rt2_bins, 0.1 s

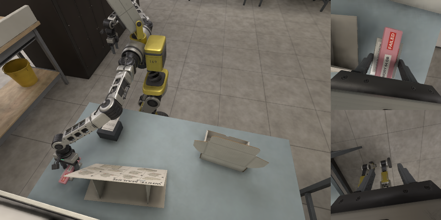R 314 -191 184, 0 0 -100, 0 -100 0, 64. L 265 740 67, 3 29 -96, 99 -10 0, 70. Base. Camera -304 975 1008, 11 -60 -79, -99 -17 -1

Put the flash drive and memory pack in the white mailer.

0 128 128 128 128 128 128 107 131 106 133 128 128 129 105 128 128 128
